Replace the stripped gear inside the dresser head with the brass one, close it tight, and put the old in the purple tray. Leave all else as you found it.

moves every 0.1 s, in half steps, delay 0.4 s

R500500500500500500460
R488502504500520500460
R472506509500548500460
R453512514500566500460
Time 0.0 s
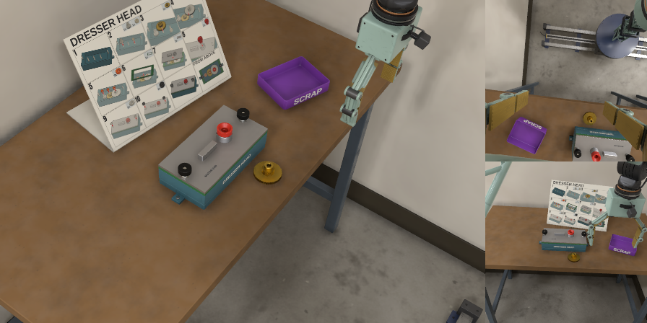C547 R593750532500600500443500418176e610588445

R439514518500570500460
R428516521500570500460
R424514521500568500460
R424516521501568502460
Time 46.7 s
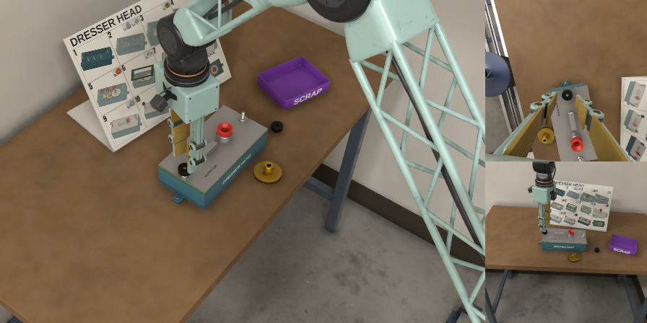C547 R492774505501600500445501583048e549609440

R489534498
R492538499
R497528500
R500514500
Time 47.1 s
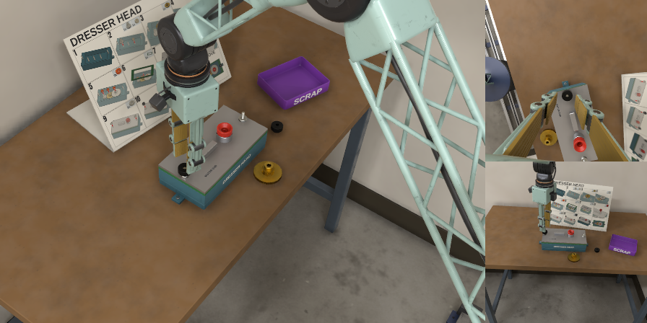C547 R492774505500600500445500583048e549609440

R500504500501500502500
hold
R500500500500500500470
hold
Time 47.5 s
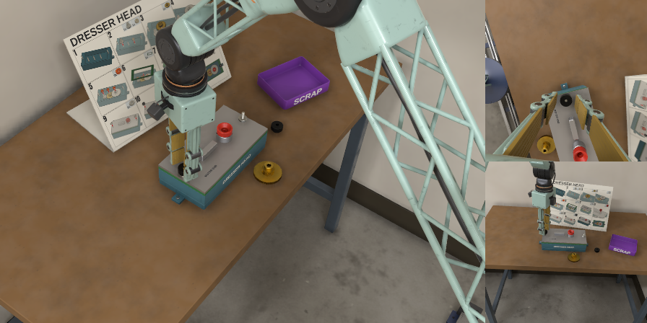C547 R491781504500600499445500583048e546613443

hold
hold
hold
hold
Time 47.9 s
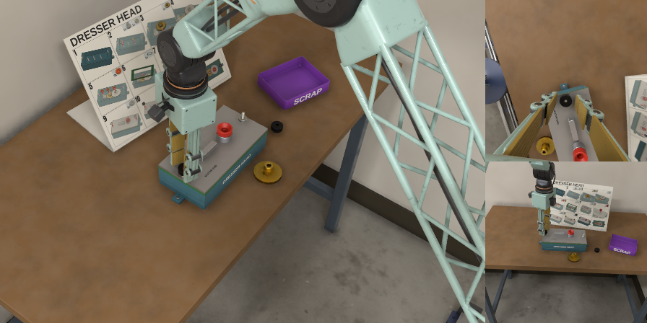C547 R491781504499600500445500583048e546613442

hold
hold
R500500500501464502500
R500500500501430502500
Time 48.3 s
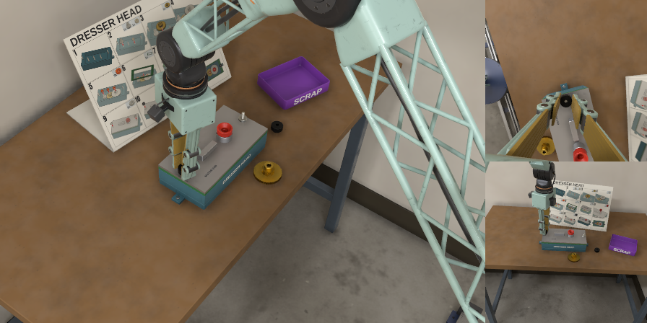C547 R491781504500600500445500583028e546613442

R498500501503420500500
R498500501503420500500
R498500501501420502500
R497500502501420502500
R497500502501420502500
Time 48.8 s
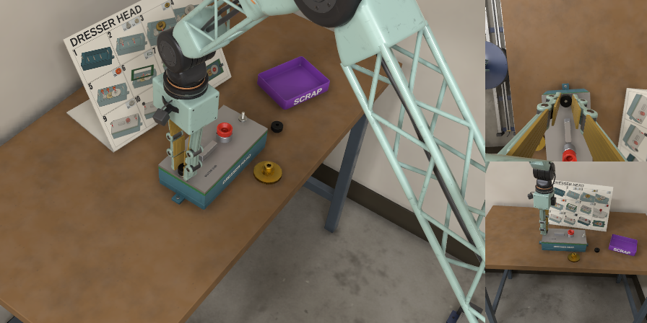C547 R491781504499600499420500560028e546613442

R497500502501420502500
R497500502501420502500
R495500504501420502500
R494500502501422502500
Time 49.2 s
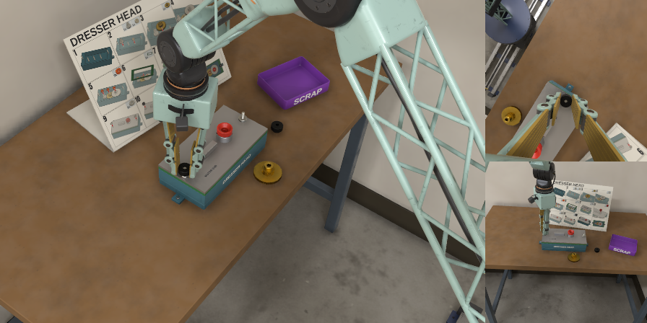C547 R491781504500600499400500501028e546613442

R494500502501420502500
R494500502502420503500
R494500502502420503500
R493500500501420502500
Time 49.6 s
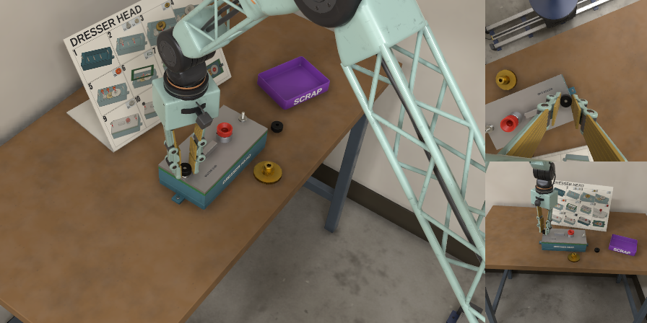C547 R492781504500600499418500443028e546613443

R493500500501420502500
R493500500501420502500
R493500500501420502500
R492500499501420502500
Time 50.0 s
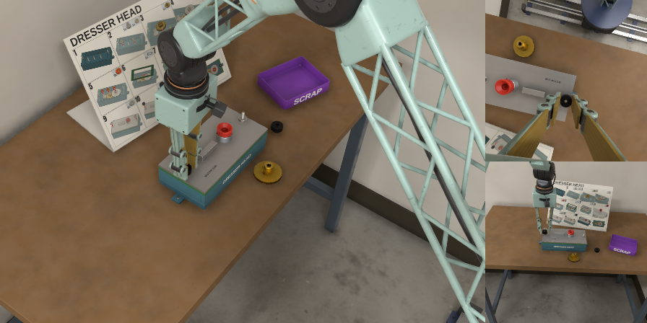C547 R492781504500600500467500406028e546613442

R493500498500420503500
R493500498500420503500
R493500498500422503500
R492500496500422503500
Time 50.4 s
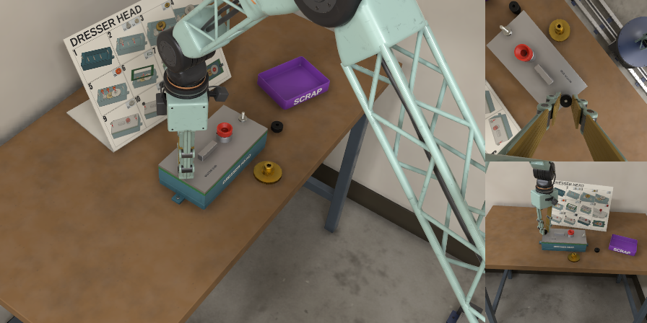C547 R492781505500600500528500404028e546613442

R494500495500420503500
R494500495500420503500
R494500495500420503500
R495500494500420503500
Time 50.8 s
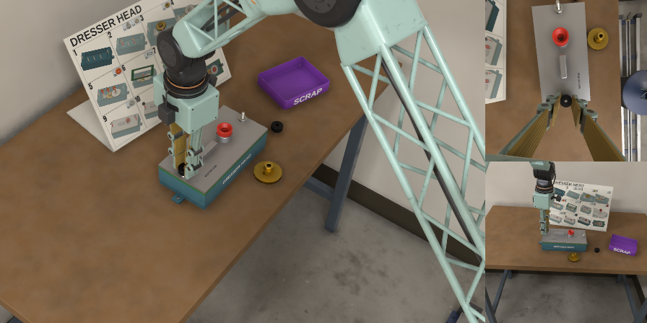C547 R492781505500600500579500438028e546613443

R496500495500420503500
R496500495500436503511
R496500495498468501500
hold
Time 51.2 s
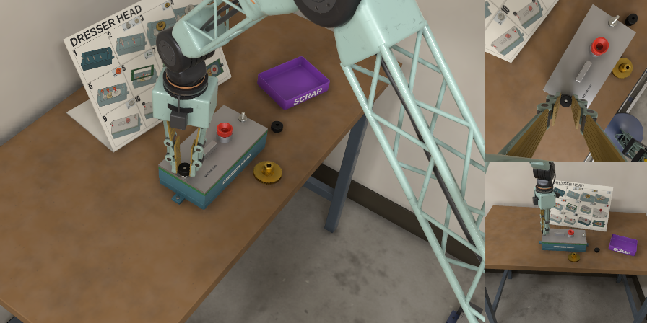C547 R491781505500600500600500496028e546613442

hold
hold
hold
R502500499501516502500
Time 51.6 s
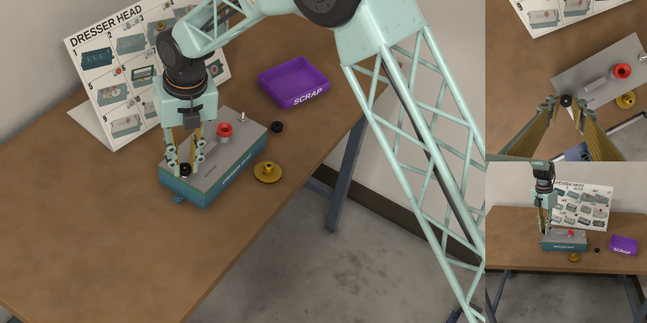C547 R491781505500600500594500534033e546613442

R502500499500548500500
R500498500500570500500
R498500501500576500500
R500500500498578501500
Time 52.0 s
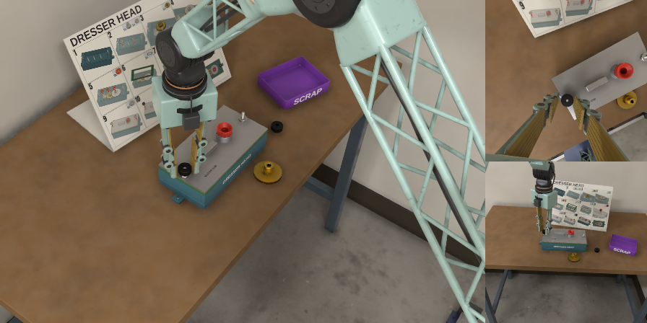C547 R491781504500600500595500531040e546612442

R500500500498578501500
R500500500500576500500
R500500500500576500500
R500500500500578500500
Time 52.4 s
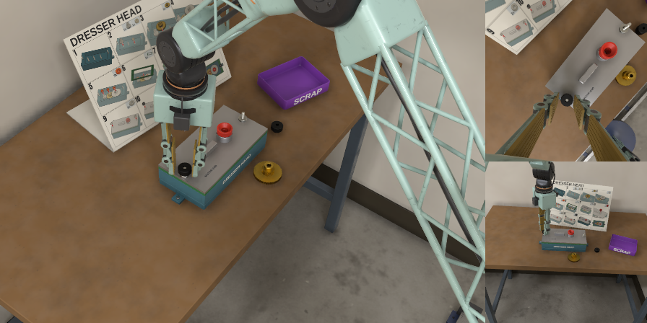C547 R491781504499600500598501479040e547612442

R500500500499578498500
R499500498500576500500
R500502500500576500500
R500498500498578501500
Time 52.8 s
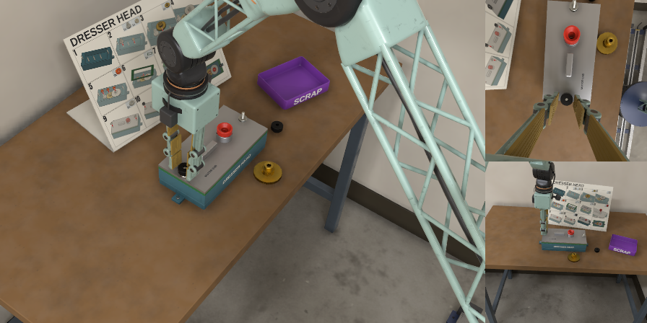C547 R491781504499600500569501427040e547612442

R498500501498578501500
R500500500500576500500
R500500500500576500500
R500500500500578500500
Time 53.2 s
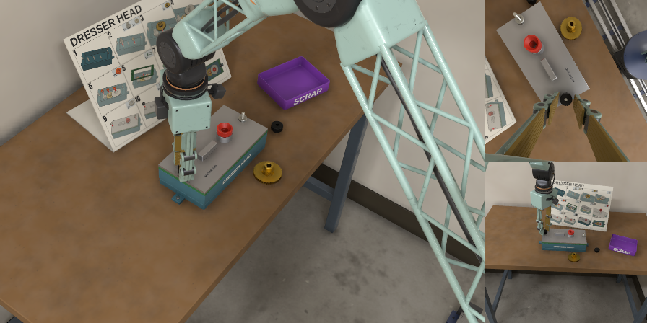C547 R491781504499600500515501401040e546612442

R500500500497578500500
R500500500497576500500
R501500502500576500500
R502500499500576500500
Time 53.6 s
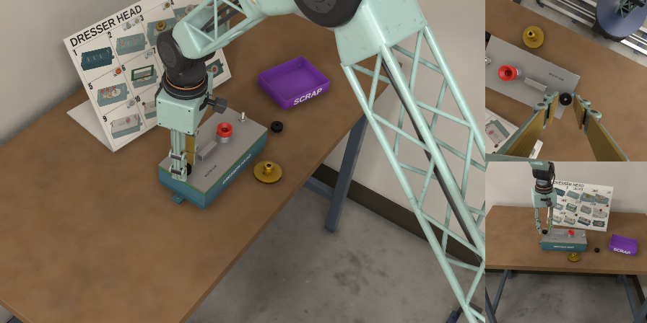C547 R491781504499600501456500410040e546612442

R500500500500576500500
R500500500500578500500
R500500500500578500500
R500500500500576500500
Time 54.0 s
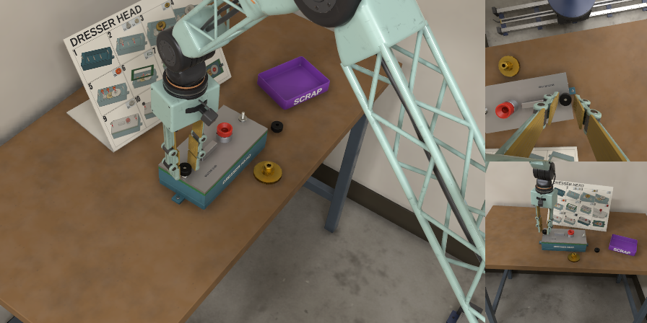C547 R491781504499600500413499451040e546612442

R500500500498576501500
R500500500498576501500
R500500500500578500500
R500500500500578500500
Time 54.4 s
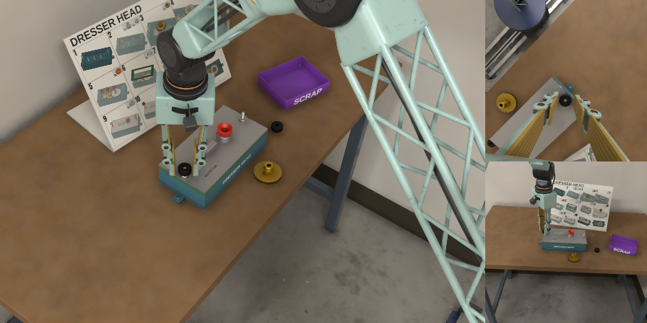C547 R491781504499600500400499509040e546612442

R500500500500576500500
R500500500500576500500
R499500498498576501500
R500500500498576501500
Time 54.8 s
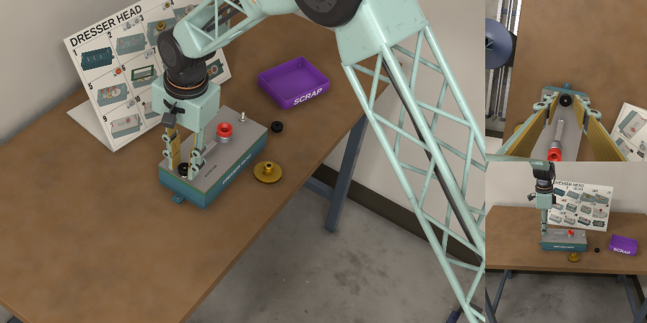C547 R491781504499600500423499564040e546612442

R501500502500578500500
R500500500499578498500
R500500500500576500500
R500500500500570500500
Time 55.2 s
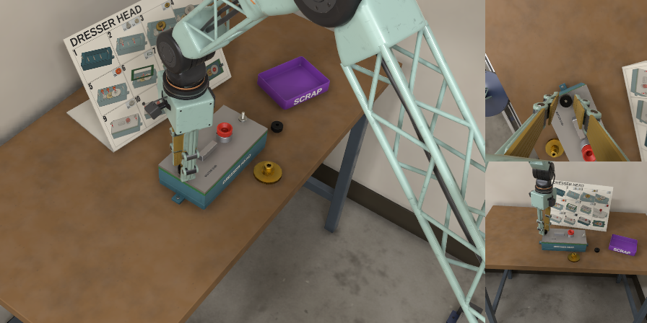C547 R491781504499600500473500596040e547612442

R499500498500544500500
hold
R500500500
hold
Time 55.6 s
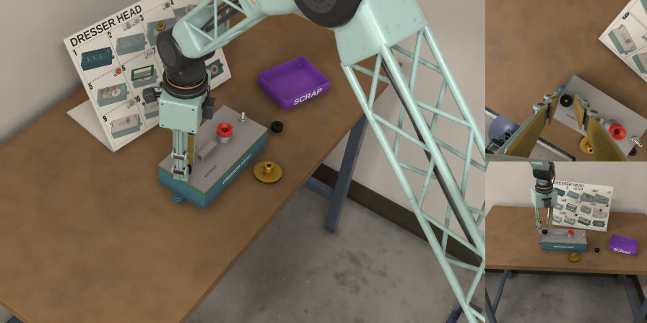C547 R491781504499600500532500595040e546612442

R500500500500500500478
hold
hold
hold
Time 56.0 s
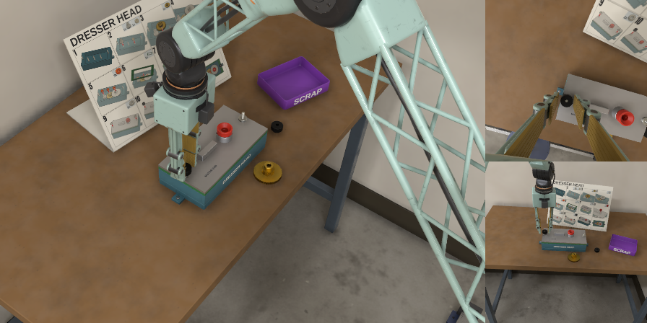C547 R491781504499600500544500590040e546612442

hold
hold
R500500497500494500500
R500500497500466500500
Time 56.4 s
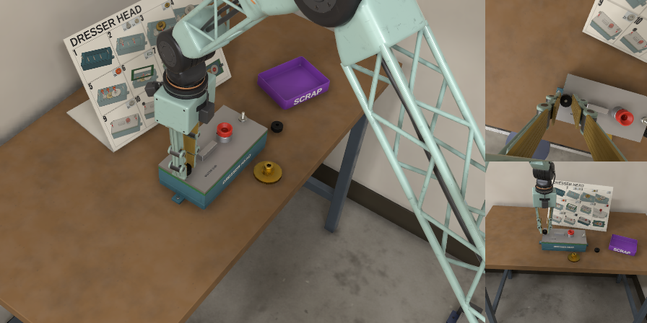C547 R491781505499600500544500590029e546613442

R500500497500436500500
R499500498500424500500
R499500498500422500500
R499500498500422500500
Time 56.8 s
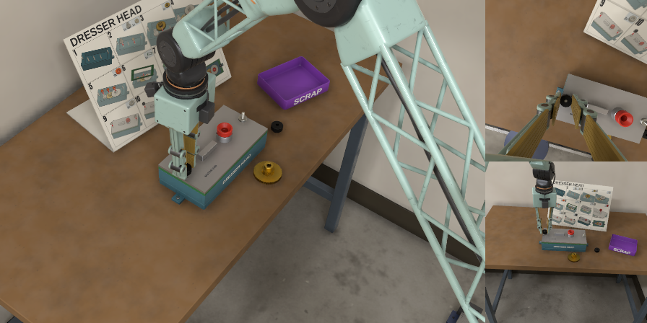C547 R491781505499600500534500594028e546612442

R499500498500420500500
R500500500500420500500
R500500500500422500500
R500500500501422502500
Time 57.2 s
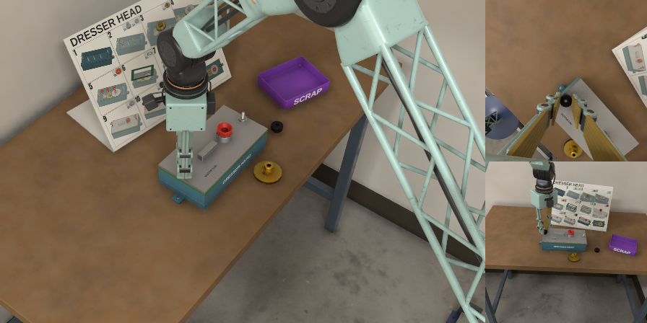C547 R491781504499600500475500597028e546613442

R498500501501422502500
R498500501503422500500
R498500501503424500500
R498500501503424500500
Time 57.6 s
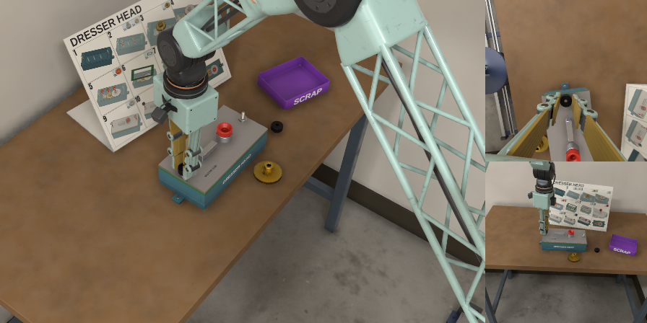C547 R491781504499600500424500565028e547612442

R497500502501422502500
R497500502501422502500
R497500502501422502500
R496500501501424502500
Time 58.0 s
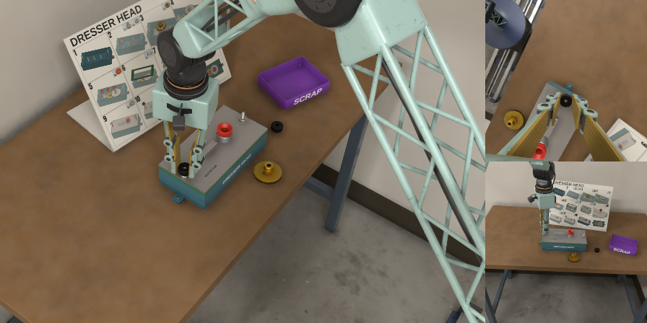C547 R491781504500600500401500511028e547612442

R496500501501424502500
R496500501501422502500
R496500501501422502500
R494500502501424502500
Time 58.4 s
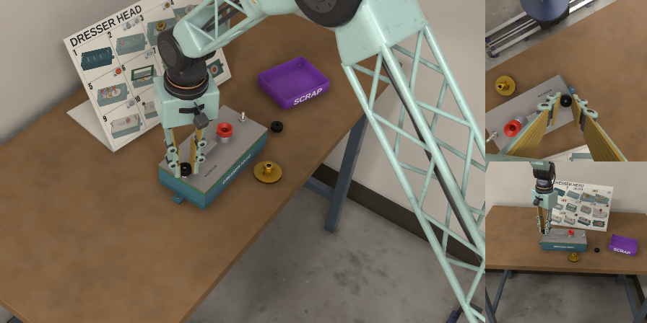C547 R492781504500600499412500452028e547613442

R494500502501424502500
R493500500501422502500
R494500499501422502500
R494500499501422502500
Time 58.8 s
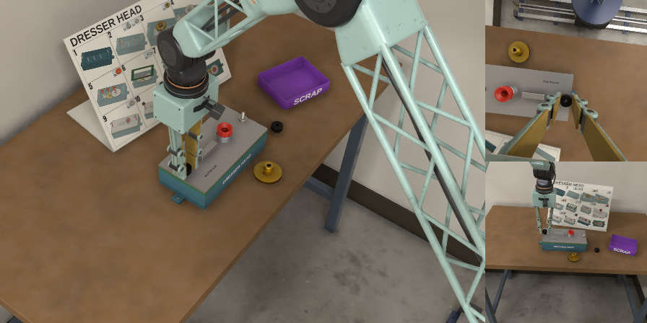C547 R492781504500600499455500411028e546613442

R494500499501422502500
R493500498501424502500
R493500498500424503500
R493500498500422503500
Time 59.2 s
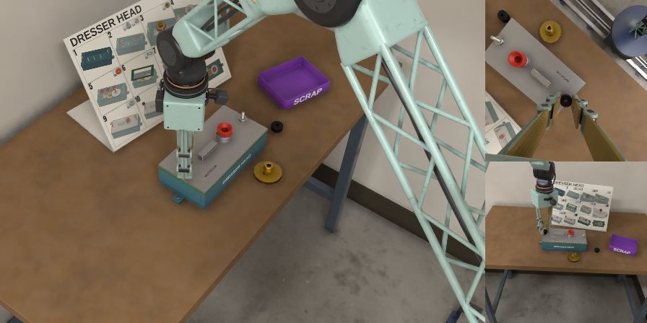C547 R492781505501600500514500401028e546613442

R495500496500422503500
R495500496500422503500
R495500496500422503500
R495500496500424503500
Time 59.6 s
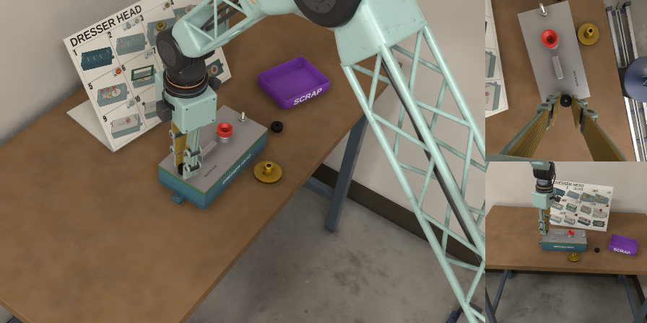C547 R492781505501600500567500426028e546613442

R495500496500424503500
R496500495500422503500
R496500495500422503511
R496500495500444503500
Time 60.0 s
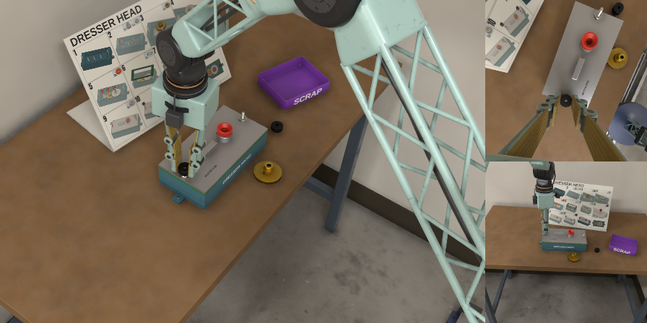C547 R491781505500600500597500478028e546613442

R496500495500476503500
hold
hold
R501500502500522500500
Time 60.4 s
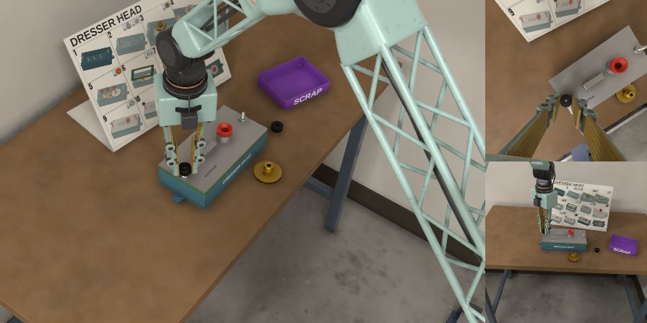C547 R491781504500600500595500531039e546612442

R501500502500554500500
R500500500498574501500
R500500500498578501500
R500500500499578498500
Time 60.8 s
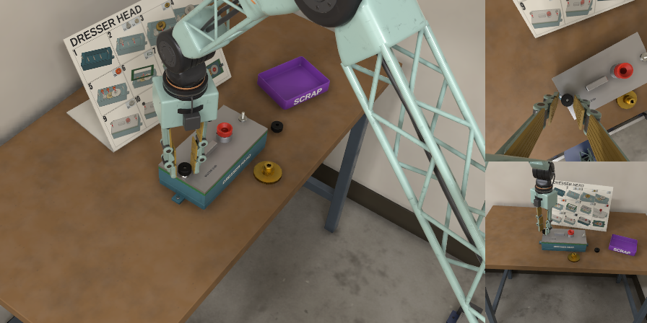C547 R491781504499600500596501527040e546612442

R500500500499578498500
R500500500500576500500
R502500499500576500500
R500500500500578500500
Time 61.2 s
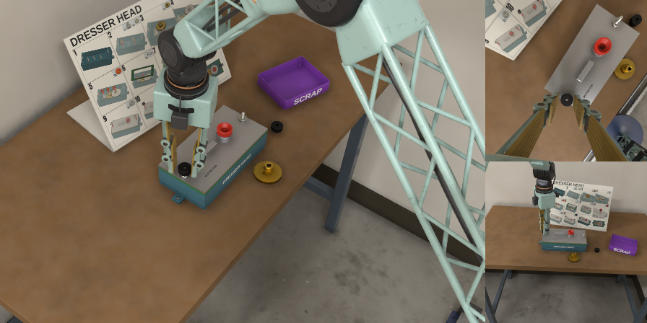C547 R491781504499600500595501469040e547612442

R500500500500576500500
R500498500500576500500
R500500500498578501500
R500500500498578501500
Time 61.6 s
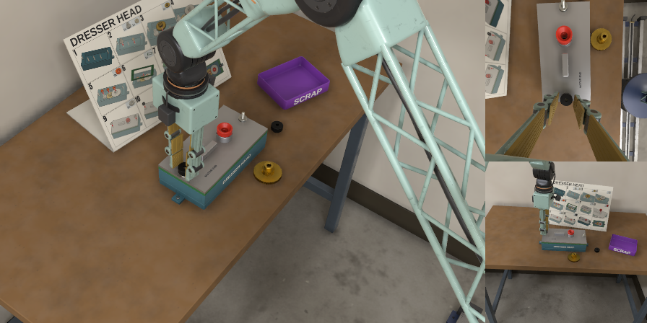C547 R491781504499600500560501420040e547612442

R500500500500576500500
R500500500500576500500
R500500500499576498500
R500500500497576500500
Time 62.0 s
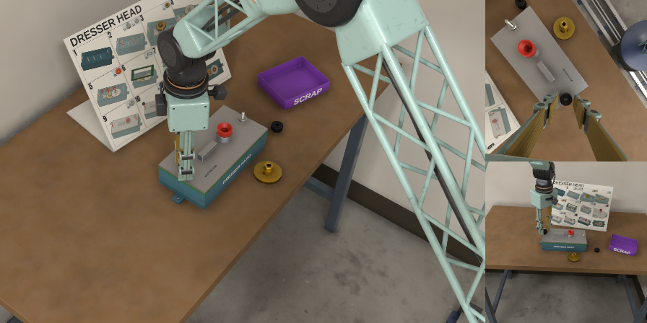C547 R491781504499600500504500400040e547612442

R500500500500578500500
R501500502500578500500
R499500498500576500500
R500500500500576500500
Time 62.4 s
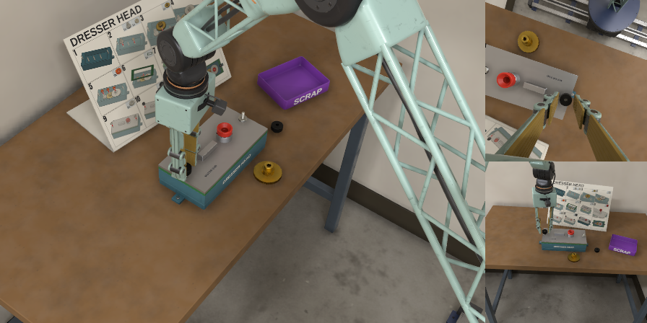C547 R491781504499600500447499415040e547612442

R500500500500578500500
R500500500498578501500
R500500500498576501500
R500500500500576500500
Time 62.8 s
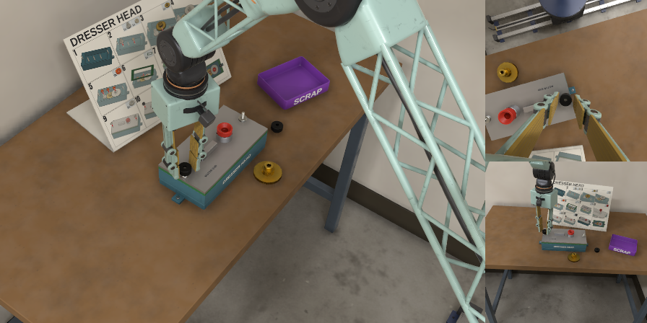C547 R491781504499600500408500460040e547612442

R500500500500576500500
R500500500500576500500
R501500502500578500500
R500500500498578501500
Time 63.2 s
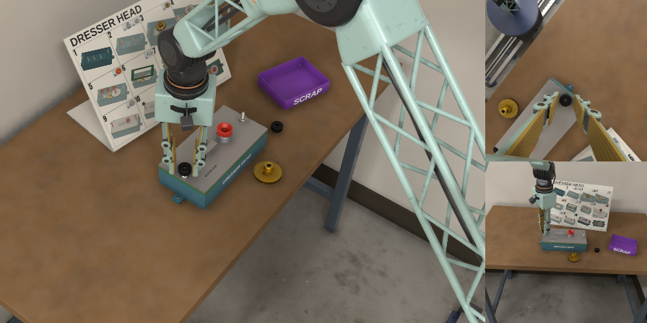C547 R491781504499600500402499519040e547612442

R500500500498576501500
R500500500500576500500
R500500500500576500500
R500500500500578500500
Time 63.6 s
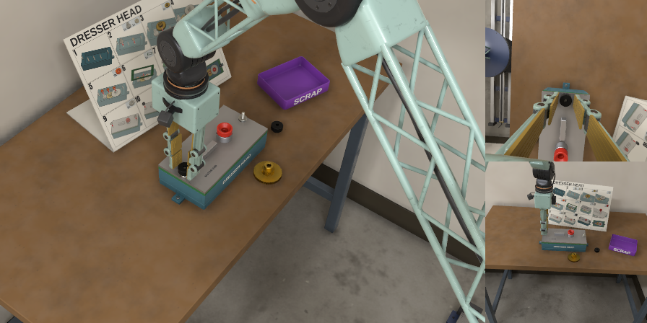C547 R491781504499600500430499572040e547612442

R500500500500578500500
R500500500498576501500
R500500500498576501500
R500500500500568500500
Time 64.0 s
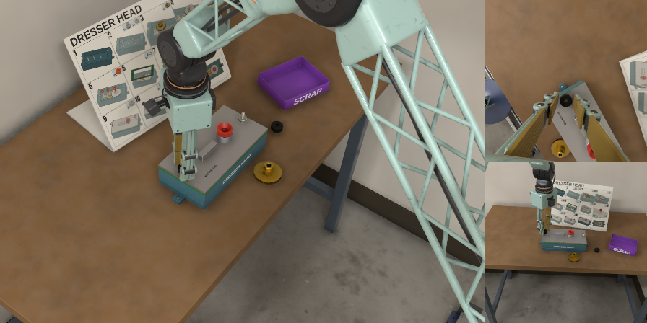C547 R491781505499600500484499599040e547612442

R500500500499536498500
R500500500500510500500
R500500500500500500500
hold
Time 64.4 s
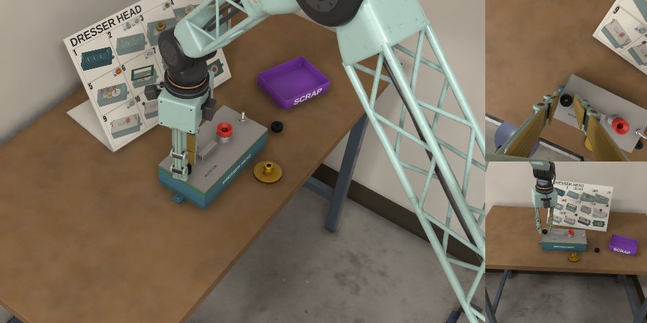C547 R491781505499600500540500592040e547612442

hold
R500500500500500500478
hold
hold
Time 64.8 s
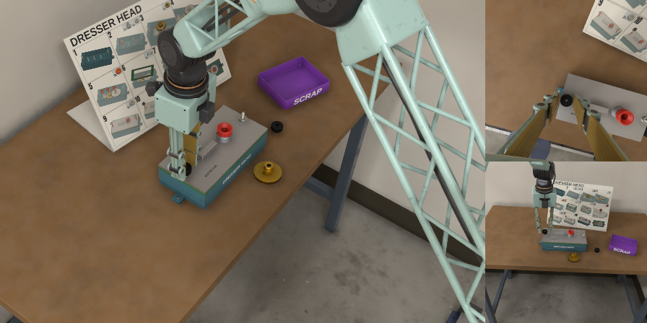C547 R491781504499600500544500590040e547612442

hold
hold
hold
R500500500500490500500
R500500500500460500500
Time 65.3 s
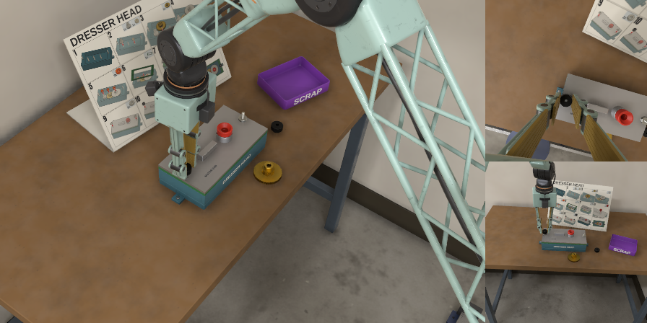C547 R491781505499600500544500590029e547612442

R500500500500432500500
R500500500500424500500
R500500500500422500500
R500500500500422500500
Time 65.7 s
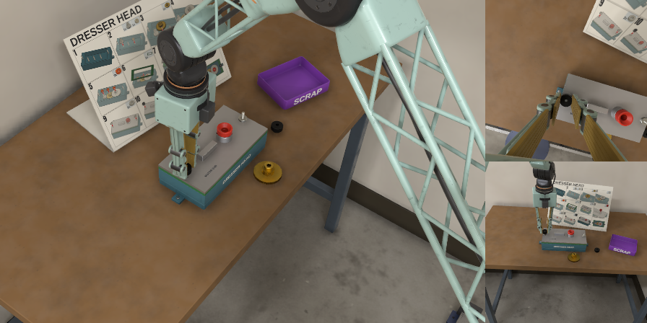C547 R491781505499600500537500593028e547612442

R500500500500424500500
R500500500503424500500
R500500500503422500500
R500500500500422500500
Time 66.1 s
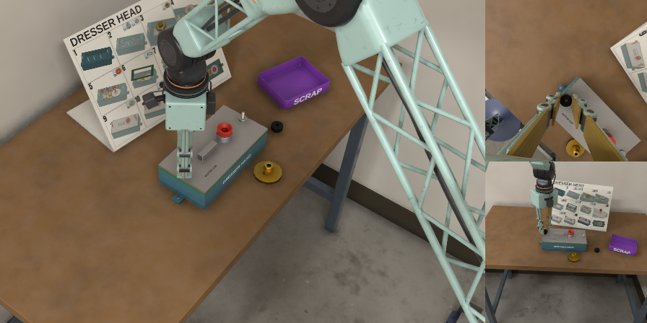C547 R491781505499600500478500598028e547612442

R500500500501422502500
R498500501503424500500
R498500501503424500500
R498500501501422502500
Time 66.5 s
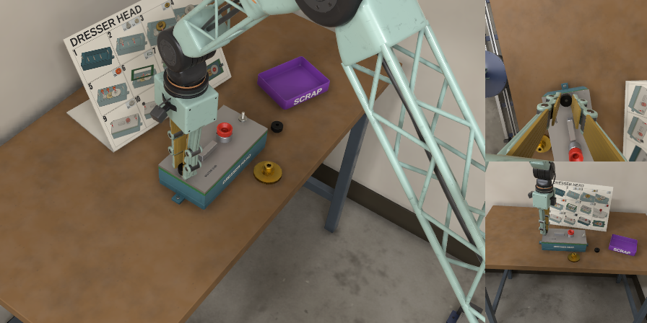C547 R491781504499600500427500568028e547612442

R498500501501422502500
R498500501501422502500
R498500501501424502500
R498500501501424502500
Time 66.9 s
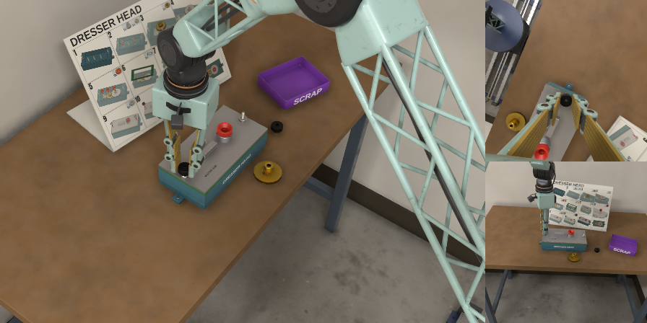C547 R491781504500600500401500515028e547612442

R498500501501422502500
R498500501501422502500
R497500500501424502500
R497500500501422502500
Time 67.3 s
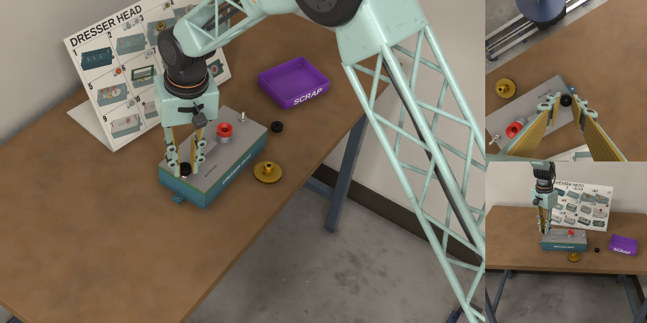C547 R491781504500600499410499456028e547612442

R497500500501422502500
R497500500501424502500
R497500500501424502500
R497500500501422502500
